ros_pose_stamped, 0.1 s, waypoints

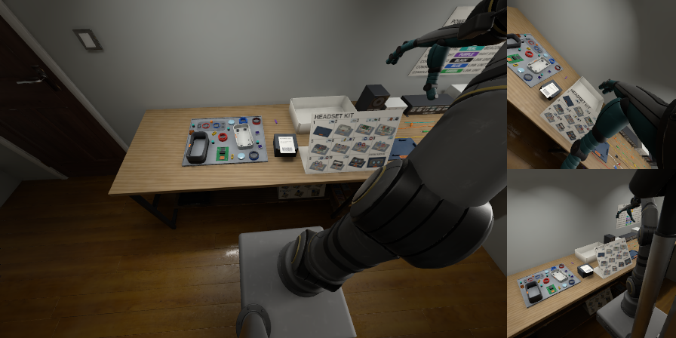R 347 -204 1339, 0 0 -100, 100 0 0, 81, tips 13 -31 90, 18 110 90, 3 110 91. Base. Head -5 55. Camera 11 152 1538, 57 -5 -82, -9 -100 0
pose: {position: {x: 0.3469, y: -0.2045, z: 1.3393}, orientation: {x: 0.708, y: 0.706, z: 0.000, w: 0.001}}
gripper: {position: 0.0806}
thumb: {thumb_x: 0.0126, thumb_y: -0.0311, thumb_z: 0.0896}
index: {index_x: 0.0178, index_y: 0.1099, index_z: 0.0897}
middle: {middle_x: 0.0032, middle_y: 0.1103, middle_z: 0.0913}
base: {forward: 0.0000, left: 0.0000, turn_left: 0.000}
head: {pan: -0.089, tilt: 0.960}

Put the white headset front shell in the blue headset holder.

pose: {position: {x: 0.4204, y: -0.1903, z: 1.3395}, orientation: {x: 0.759, y: 0.651, z: 0.000, w: 0.001}}
thumb: {thumb_x: 0.0126, thumb_y: -0.0255, thumb_z: 0.0943}
index: {index_x: 0.0178, index_y: 0.1053, index_z: 0.0935}
middle: {middle_x: 0.0033, middle_y: 0.1060, middle_z: 0.0946}
head: {pan: -0.092, tilt: 0.957}
